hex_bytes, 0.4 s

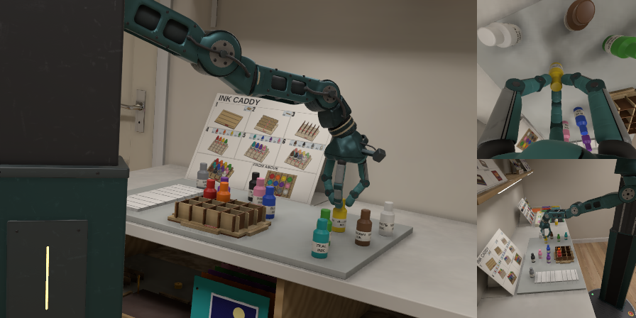R 255 318 1366, -1 100 0, -99 -1 -17, 19, tips 0 -18 152, 16 9 152, -15 9 153. Base. Camera 405, 1 17 98, 100 -7 0

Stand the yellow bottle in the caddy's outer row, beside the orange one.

80080080F800800800FF98008A37B373A7897828C979277D800800800
